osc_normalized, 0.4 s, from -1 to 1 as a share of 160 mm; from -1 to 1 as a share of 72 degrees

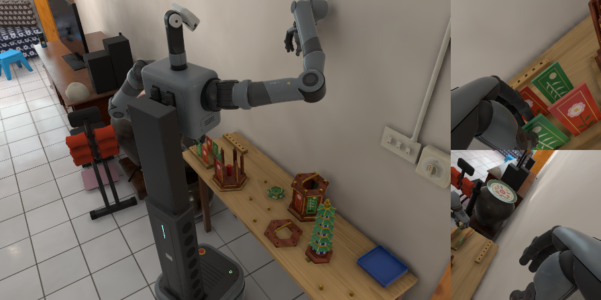R 520 -222 750, 1 -1 -100, 40 92 0, 38, tips 17 20 123, 26 74 125, 6 74 124, -13 40 67. L 384 292 125, 4 -1 -100, -95 31 -4, 14, tips 17 -32 124, 25 -63 124, 6 -61 124, -13 -40 67. Base. Camera -812 -994 1345, 60 54 -59, 65 -76 -4

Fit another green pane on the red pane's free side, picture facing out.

[0.000, 0.000, 0.000, 0.000, 0.000, 0.000, 0.20, 0.000, 0.000, 0.000, 0.000, 0.000, 0.000, 0.000, 0.000, 0.000, 0.000, 0.000, 0.000, 0.000, 0.000, 0.000, 0.000, 0.000, 0.000, 0.98, 0.001, -0.036, 0.000, -0.003, 0.033, 0.001, 0.000, 0.038, 0.001, 0.000, 0.000, 0.000, 0.000, 0.000, 0.000]
